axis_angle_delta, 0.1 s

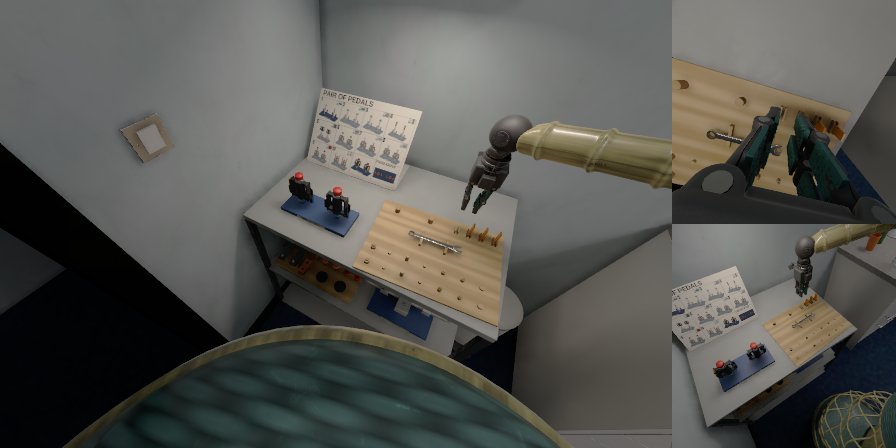R 762 -253 134, -1 -1 -100, -20 -98 1, 21. Camera 125 18 683, 62 16 -76, 25 -97 0

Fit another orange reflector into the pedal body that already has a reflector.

position: 0.0 -3.2 -1.5
